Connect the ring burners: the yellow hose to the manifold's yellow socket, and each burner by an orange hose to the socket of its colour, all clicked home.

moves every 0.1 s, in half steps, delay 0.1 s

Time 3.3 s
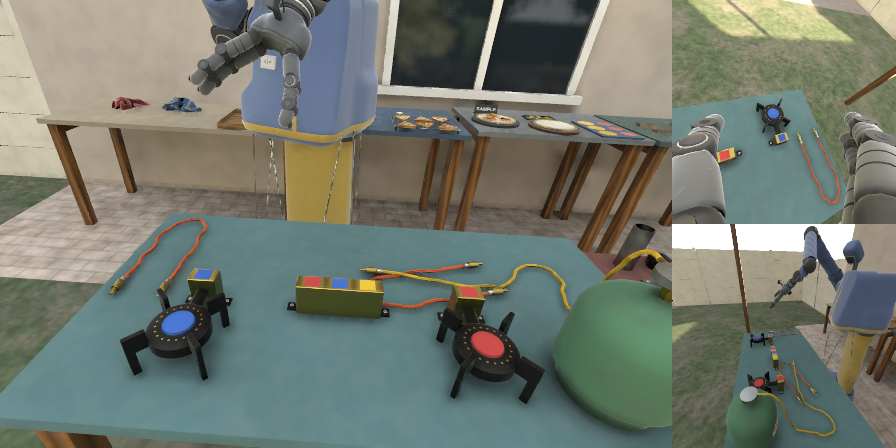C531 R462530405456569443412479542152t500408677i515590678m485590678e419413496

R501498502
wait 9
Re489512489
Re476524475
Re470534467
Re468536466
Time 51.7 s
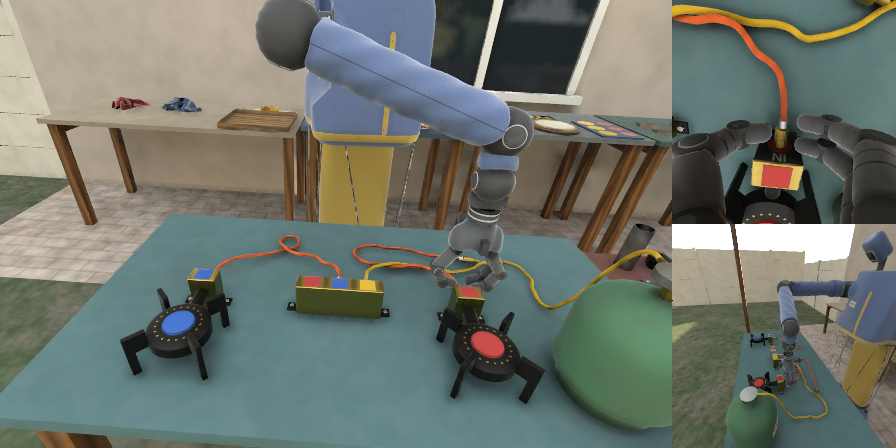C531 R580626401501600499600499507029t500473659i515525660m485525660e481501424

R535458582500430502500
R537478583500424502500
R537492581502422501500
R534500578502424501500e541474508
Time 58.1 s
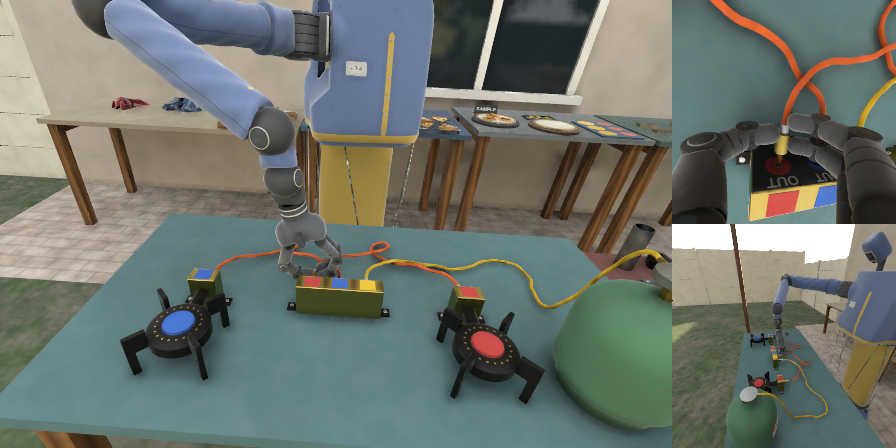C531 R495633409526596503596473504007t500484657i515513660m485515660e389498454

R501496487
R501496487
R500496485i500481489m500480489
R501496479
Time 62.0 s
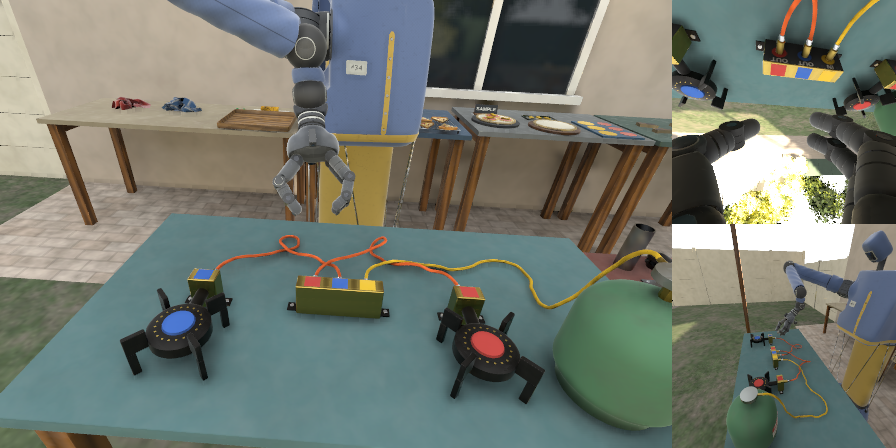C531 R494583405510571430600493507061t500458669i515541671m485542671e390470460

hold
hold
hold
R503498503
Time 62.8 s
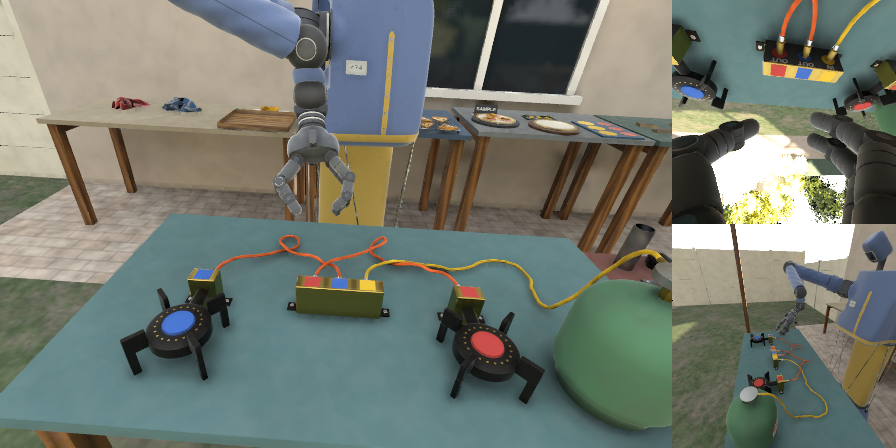C531 R495584405510571430600493507062t500457669i515541671m485542671e390470460

hold
hold
hold
hold
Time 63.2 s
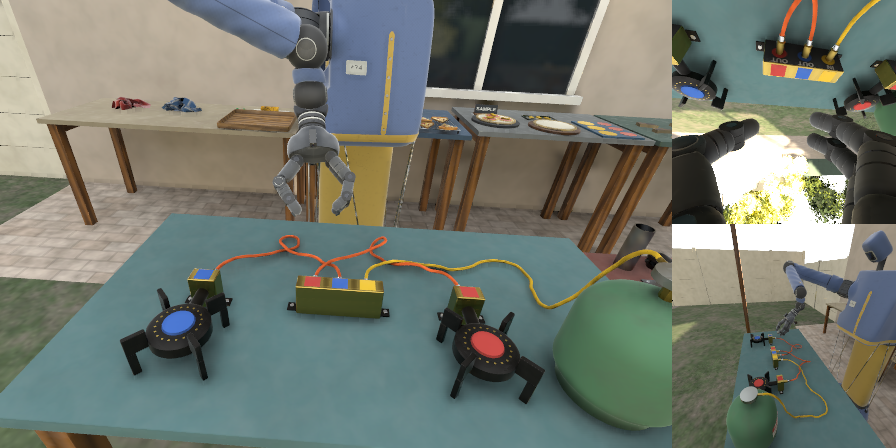C531 R495584405510571430600493507062t500457669i515541671m485542671e390470460

done
